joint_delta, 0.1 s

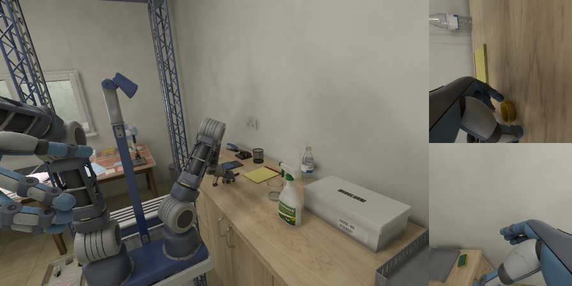R joints 8 -1 -3 74 50 74 26, 626 -41 1456, 1 89 -45, 96 -13 -23, 81, tips 13 -10 103, 18 89 104, 3 90 105, -11 90 102. L joints 106 37 -35 123 -56 -43 -4, -134 545 921, -54 20 -82, -34 -94 0, 30, tips 12 -10 105, 12 -69 105, 5 -37 63, -9 -34 56. Torso joints 525. Camera 882 20 1540, -87 39 -30, 43 90 -9

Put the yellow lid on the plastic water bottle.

L500501500500500501500493t501495500i501505500m500500500r500500500
